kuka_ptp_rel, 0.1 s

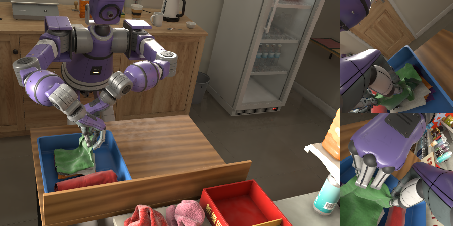R joints 118 32 -74 56 111 -80 -69, 637 -150 138, 9 -1 -100, 1 100 -1, 0, tips 15 36 126, 22 51 126, 4 51 127, -13 47 121. L joints 126 8 -92 72 109 -53 -34, 552 -148 137, 10 -4 -99, 1 100 -4, 0, tips 13 -36 125, 20 -49 125, 4 -50 126, -12 -47 122. Torso joints 344. Base. Camera 1634 -404 927, -75 41 -52, 39 91 16

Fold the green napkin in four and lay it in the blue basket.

R: PTP_REL {A1 -0.36, A2 -0.07, A3 -0.01, A4 0.25, A5 -0.17, A6 0.40, A7 0.10}
L: PTP_REL {A1 -0.28, A2 0.24, A3 -0.15, A4 0.31, A5 -0.27, A6 0.08, A7 0.04}
